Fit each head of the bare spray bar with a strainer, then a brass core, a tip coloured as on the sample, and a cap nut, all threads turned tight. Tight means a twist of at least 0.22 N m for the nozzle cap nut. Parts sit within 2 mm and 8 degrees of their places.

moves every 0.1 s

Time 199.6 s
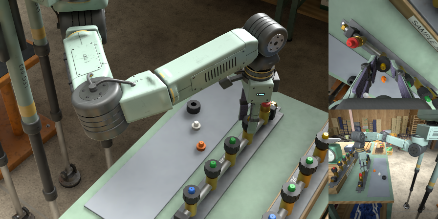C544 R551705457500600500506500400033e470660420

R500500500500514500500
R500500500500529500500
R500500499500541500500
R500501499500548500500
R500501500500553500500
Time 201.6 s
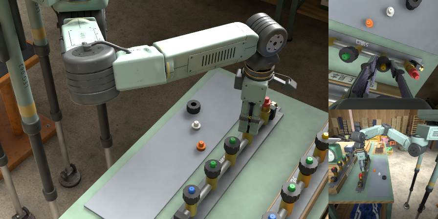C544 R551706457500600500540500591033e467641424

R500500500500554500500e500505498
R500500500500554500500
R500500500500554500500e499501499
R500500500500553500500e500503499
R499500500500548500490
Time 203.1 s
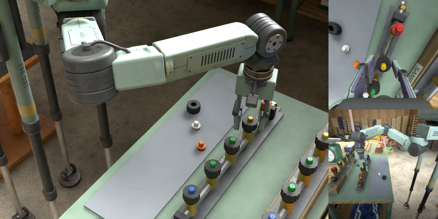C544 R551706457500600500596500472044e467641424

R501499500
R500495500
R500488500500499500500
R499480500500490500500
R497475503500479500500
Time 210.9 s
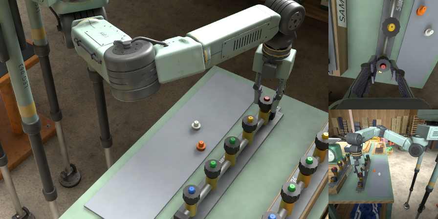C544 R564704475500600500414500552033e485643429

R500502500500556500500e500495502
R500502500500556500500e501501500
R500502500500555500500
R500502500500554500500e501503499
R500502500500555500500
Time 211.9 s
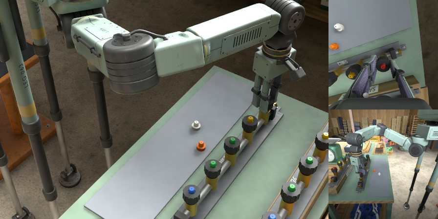C544 R564704475500600500587500549033e485641430

R500502500501549500500
R500502500500538500511
R500502500500510500500
R500502500500482500500
R500500499500462500500
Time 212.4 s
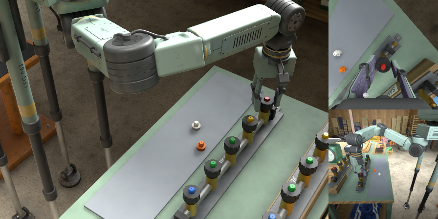C544 R564705475500600500599500514043e485641430

R500499500500452500500
R500500500500449500500e503516496
R500501500500448500500
R500500500500447500500
R500500500500448500500
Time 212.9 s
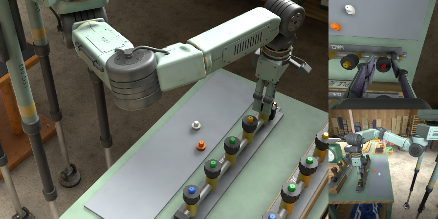C544 R564705474500600500545500589044e486649428

R500500500500448500500
R500500500500449500500
R500500500500448500500
R500500500500447500500
R500500500500447500500
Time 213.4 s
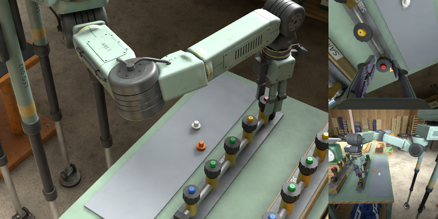C544 R564705474500600500450500586044e487654427

R500500500500448500500e503512499
R500500500500449500500
R500501500500447500500
R500501500500447500500e501499501
R500500500499448500500e499492501
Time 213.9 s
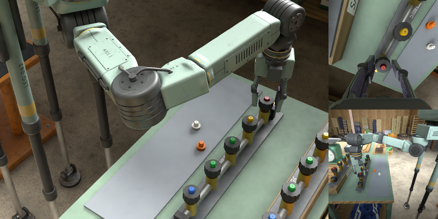C544 R564705475500600500400500505044e488658427

R500499500500448500500
R500500500500449500500
R500501500500447500500
R500500500500448500500e500494501
R500499500500447500500e497490500
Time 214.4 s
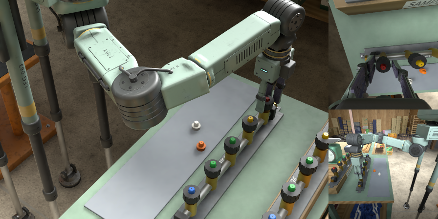C544 R564705475500600500441500419044e488658427

R500499500500448500500
R500501500500453500500
R500501500500461500484
R500500500500475500500
R500499500500488500500
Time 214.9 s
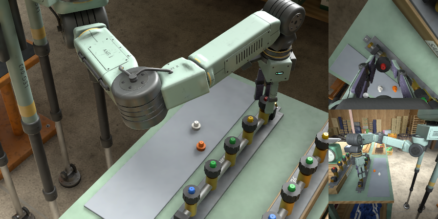C544 R564705474500600500516500401037e488659427

hold
R500500500
R500500500500500500500
R500500500500500500492
R500500500500502500500
R500500500500514500500
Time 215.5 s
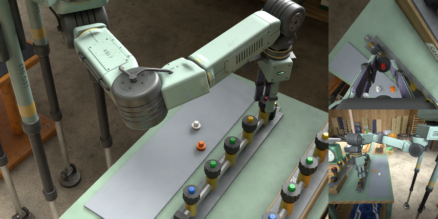C544 R564705474500600500518500402033e488659427

R500500500500528500500
R500500500500541500504
R500500500500550500500
R500500500500554500500
R500500500500555500500
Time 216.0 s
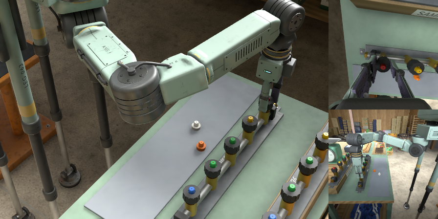C544 R564705475500600500442500418033e487655427

R500500500500554500500
R500500500500555500500
R500500500500556500500
R500500500500555500500
R500500500500555500500
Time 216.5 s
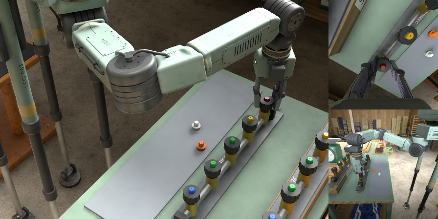C544 R564705475500600500400500498033e486649428

R500500500500554500500
R500500500500555500500
R500500500500556500500
R500500499500555500500
R500500499500555500500e499496501
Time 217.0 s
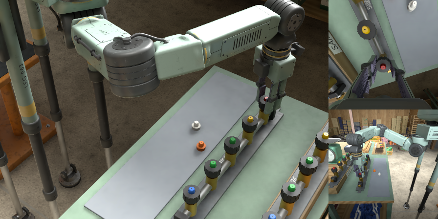C544 R564705475500600500457500590033e485641430

R500500499500555500500e501504499
R500500500500555500500
R500500500500555500500e501502500
R500500500500554500500
R500500499500555500500e499494502
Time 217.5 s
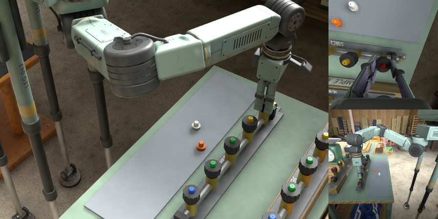C544 R564705475500600500556500583033e485641430

R500500500500556500500e500502499
R500500500500556500500e499503498
R500500500500553500500e500497501
R500500500500548500500e501504499
R500500500500536500511
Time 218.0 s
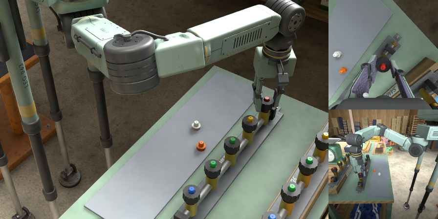C544 R564705475500600500600500498033e485642430

R500500500500510500500
R500500500500480500500
R500500500500460500500e502514496
R500500500500450500500
R500500500500446500500
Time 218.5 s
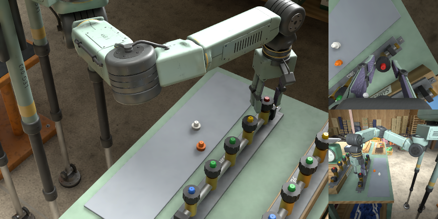C544 R564705474500600500594500535044e486646428

R500500500500445500500
R500501500500447500500
R500500500500446500500
R500500500500446500500
R500500500500446500500
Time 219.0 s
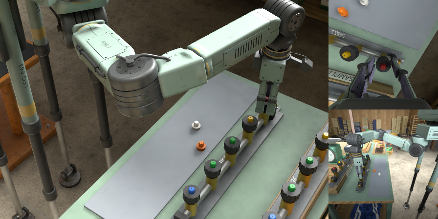C544 R564705474500600500518500598044e487652427

R500500500500445500500e504514499
R500500500500446500500
R500500500500445500500
R500500500500446500500
R500501500500447500500
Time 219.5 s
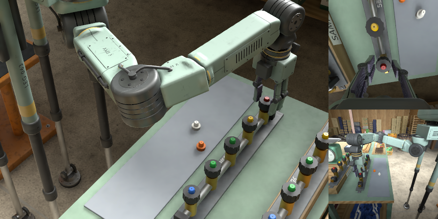C544 R564705474500600500432500573044e488658427

R500501500500445500500e500495501
R500500500500445500500
R500499500500446500500
R500500500500446500500
R500500500500445500500e500500500
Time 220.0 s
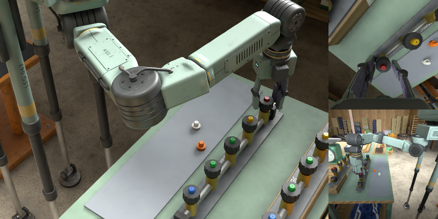C544 R564705474500600500405500469044e488659427

R500500500500445500500e497490500
R500500500500446500500
R500500500500446500500
R500500500500447500500
R500500500500451500500
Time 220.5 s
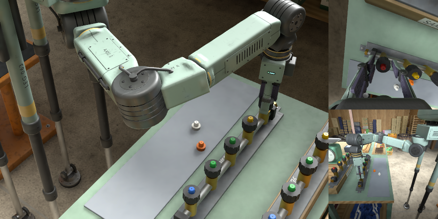C544 R564705474500600500478500403044e488659427

R500500500500459500484
R500500500500474500500
R500500500500488500500
hold
hold
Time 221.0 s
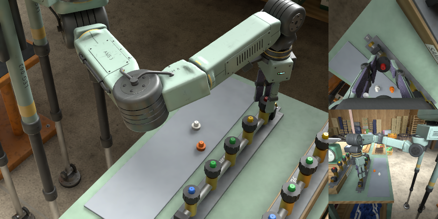C544 R564705474500600500521500402033e489661427

R500500500500513500500
R500500500500527500492
R500500500500539500500
R500500500500547500500
R500500500500551500500
